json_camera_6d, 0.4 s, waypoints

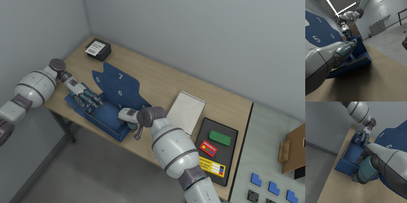R -131 124 1021, -13 52 85, -79 -57 23, 24, tips 22 28 153, 22 90 154, 9 55 86. L -378 20 1139, 26 76 59, -82 -15 55, 35, tips 72 -128 92, 38 -179 118, 6 -189 126. Base. Camera 987, 8 -54 -84
{"right": {"position": [-0.131, 0.124, 1.021], "rotation": [-0.601, 0.637, -0.482, -0.789, -0.571, 0.229], "gripper": 0.024, "thumb": [0.022, 0.028, 0.153], "index": [0.022, 0.090, 0.154], "middle": [0.009, 0.055, 0.086]}, "left": {"position": [-0.378, 0.020, 1.139], "rotation": [-0.506, 0.630, -0.589, -0.822, -0.146, 0.550], "gripper": 0.035, "thumb": [0.072, -0.128, 0.092], "index": [0.038, -0.179, 0.118], "middle": [0.006, -0.189, 0.126]}, "base": [0.000, 0.000, 0.000]}

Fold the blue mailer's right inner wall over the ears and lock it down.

{"right": {"position": [-0.128, 0.133, 1.035], "rotation": [-0.601, 0.637, -0.483, -0.790, -0.565, 0.238], "gripper": 0.006, "thumb": [0.022, 0.033, 0.153], "index": [0.022, 0.084, 0.154], "middle": [0.009, 0.055, 0.088]}, "left": {"position": [-0.379, 0.025, 1.146], "rotation": [-0.502, 0.623, -0.600, -0.834, -0.165, 0.526], "gripper": 0.030, "thumb": [0.072, -0.128, 0.091], "index": [0.040, -0.173, 0.123], "middle": [0.004, -0.185, 0.131]}, "base": [0.000, 0.000, 0.000]}
